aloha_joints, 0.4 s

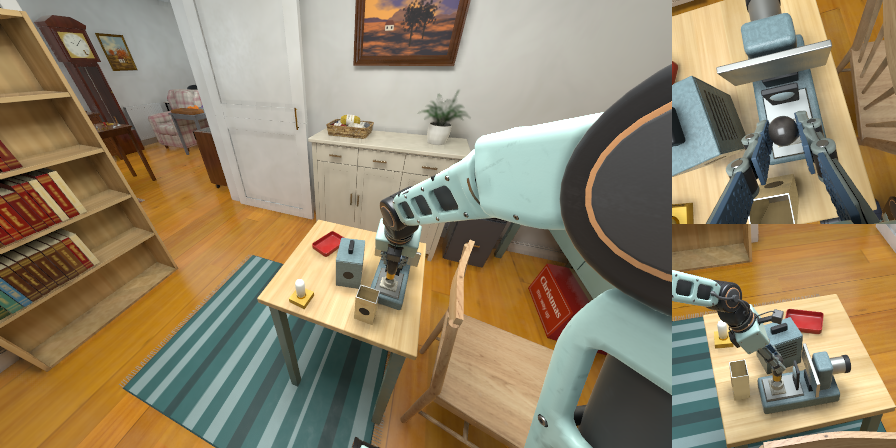R joints -30 12 -1 117 -23 30 44, 503 200 169, 44 2 -90, 5 -100 0, 28. Torso joints 272. Camera 1 170 644, 74 32 -59, 39 -92 0
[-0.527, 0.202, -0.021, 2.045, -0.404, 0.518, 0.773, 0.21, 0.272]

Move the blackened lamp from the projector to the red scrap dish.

[-0.525, 0.190, -0.015, 2.028, -0.391, 0.545, 0.759, 0.17, 0.272]
